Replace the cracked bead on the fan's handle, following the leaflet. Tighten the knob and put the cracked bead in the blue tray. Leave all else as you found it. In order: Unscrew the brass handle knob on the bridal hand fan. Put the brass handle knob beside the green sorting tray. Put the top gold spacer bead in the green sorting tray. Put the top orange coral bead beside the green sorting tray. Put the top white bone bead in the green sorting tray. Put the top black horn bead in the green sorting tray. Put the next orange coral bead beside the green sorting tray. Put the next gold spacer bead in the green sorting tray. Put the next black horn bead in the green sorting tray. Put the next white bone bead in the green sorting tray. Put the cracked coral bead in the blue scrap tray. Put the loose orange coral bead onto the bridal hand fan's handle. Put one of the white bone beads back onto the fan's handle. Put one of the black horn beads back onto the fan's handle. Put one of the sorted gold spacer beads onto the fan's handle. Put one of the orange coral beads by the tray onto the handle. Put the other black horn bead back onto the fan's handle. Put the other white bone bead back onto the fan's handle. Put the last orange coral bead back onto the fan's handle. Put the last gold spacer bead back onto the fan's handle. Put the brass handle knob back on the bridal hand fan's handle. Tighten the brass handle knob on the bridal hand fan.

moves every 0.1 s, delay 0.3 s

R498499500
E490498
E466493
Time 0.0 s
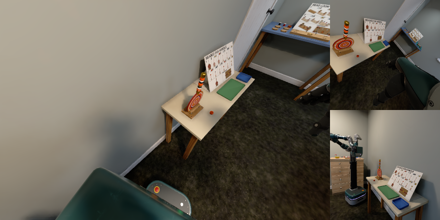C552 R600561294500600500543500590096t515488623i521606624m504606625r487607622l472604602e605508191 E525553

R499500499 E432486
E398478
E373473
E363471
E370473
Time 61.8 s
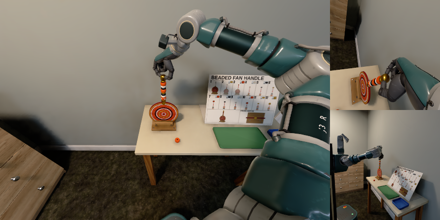C542 R497556367500600500415500553011t518529606i518564608m507545563r490542557l478542551e584529312 E475542

R499501499499446499500
R499499499499460500500
R500497499499481500500
R500496499
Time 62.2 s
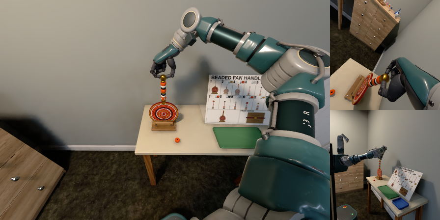C542 R497555367500600500402500482011t518529606i517564608m507545563r490543556l478542551e572526318 E475542

hold
R500498499499500499500
hold
hold
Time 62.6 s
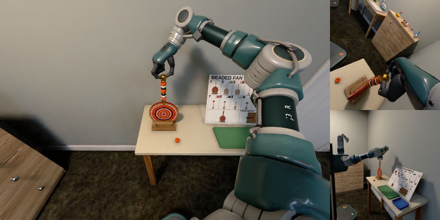C542 R497555367499600501410499457011t518529606i517564608m507545563r490543556l478542551e568526320 E475542

R500496498
R500493498
R500489498
R502487498
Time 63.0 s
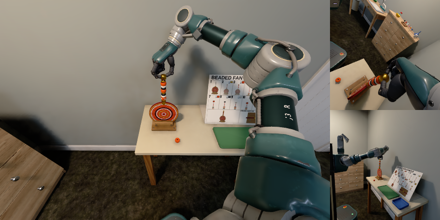C542 R497555367499600500410500457011t518529606i517564608m507545563r490543556l478542551e568526320 E475542

R513486494
R525487491
R534498488500503500500
R534511488500507500500
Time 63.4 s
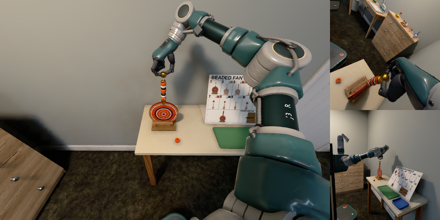C542 R498550366500600500410500457011t518529606i517564608m507545563r490543556l478542551e568524319 E475542

R528518491500512500500
R520517493500516500500
R518519493500519500500e531511480
R521523491500520500500e533513477
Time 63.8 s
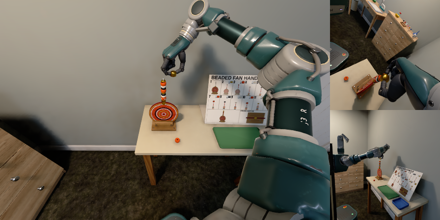C542 R511552363499600500407499463011t518529606i517564608m507545563r490543556l478542551e581528313 E475542

R524526491500520500500
R523526491500520500500
R523526492500520500500
R523526492500520500500
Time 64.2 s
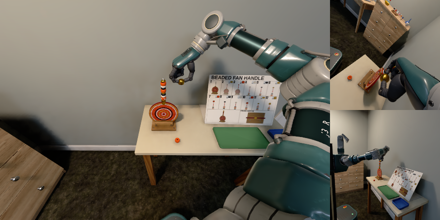C542 R519561360500600500401500488011t518529606i517564608m507545563r490543556l478542551e594534304 E475542

R523526492500520500500
R523526491500519500500
R523526491501519500500
R523526491501520500500
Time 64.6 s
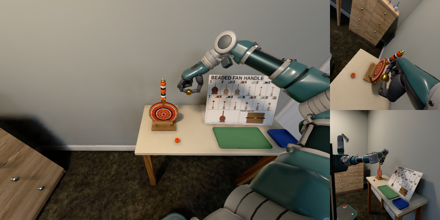C542 R529572358500600499401500517011t518529606i517564608m507545563r490543556l478542551e605545294 E475542

R523526492500520499500t499506497i502492495
R523526492500520499500
R523526492500519500500
R524526491500519500500
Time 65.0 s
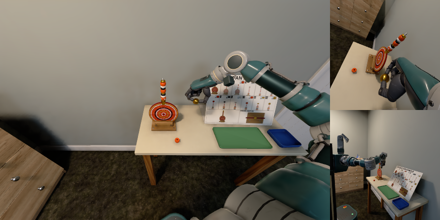C542 R538583355499600500410499544011t518529606i517564608m507545563r490543556l478542551e611558284 E475542

R524526492500520500500e507525470
R523526492500520499500
R523525492500520499500e502526473
R523525492501519500500e500529471
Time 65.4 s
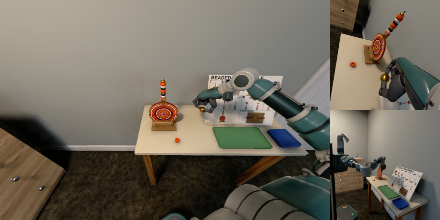C542 R548595352499600499425500567011t517529606i518565608m507545563r490543556l478542551e615569273 E475542

R523526492501519500500
R523527491500520499500
R523526492500520499500
R523526492500520500500
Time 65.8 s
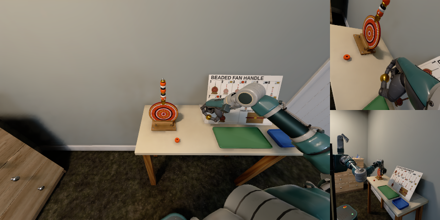C542 R558605350499600500447500585011t517529606i518565608m507545563r490543556l478542551e615579261 E475542

R523526492500519500500
R523526492500519499500e491525478
R522524493500518499500e489526481
R518521494500516500500e491520484
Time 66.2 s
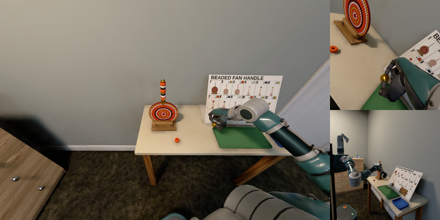C542 R568617347499600500473500596011t517529606i518565608m507545563r490543556l478542551e614586251 E475542

R513516496500512500500e495509489
R509510497500508499500
R504505498500504499500
hold
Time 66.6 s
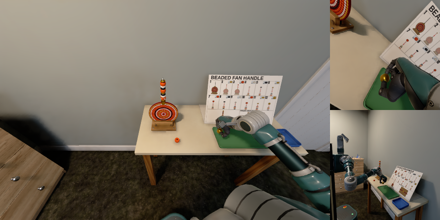C542 R576626344499600499497501600011t517529606i518565608m507545563r490543556l478542551e610594245 E475542

hold
hold
hold
hold
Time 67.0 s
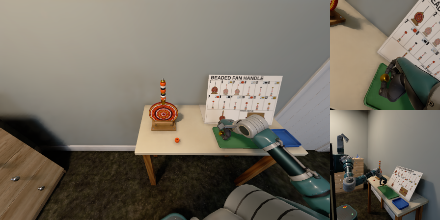C542 R578629344500600499502501600011t517529606i518565608m507545563r490543556l478542551e610595244 E475542

hold
R499499501
Rt501506498i501492496
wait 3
R499501498
R499503497
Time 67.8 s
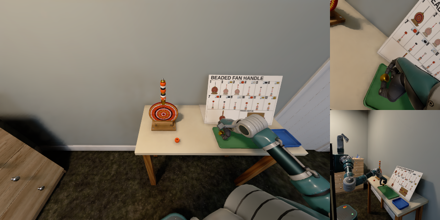C542 R578629344500600499502501600011t518529607i518564608m507545563r490543556l478542551e610594244 E475542

R499504497
R499504497
R499504497
R499504497
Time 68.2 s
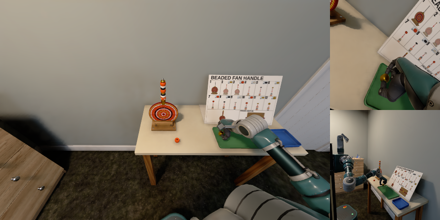C542 R578630344500600499502501600011t518529607i518564608m507545563r490543556l478542551e610595243 E475542

R500505498
R500505499
R499505499
R499504500
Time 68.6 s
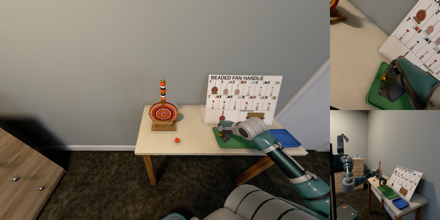C542 R578631343500600499502501600011t518529607i518564608m507545563r490543556l478542551e609596242 E475542

R499505500
R499505500
R499505499
R499499500
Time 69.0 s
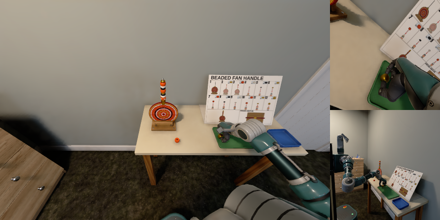C542 R578634343500600499502501600011t518529607i518564608m507545563r490543556l478542551e609596242 E475542

R500499499
hold
hold
hold
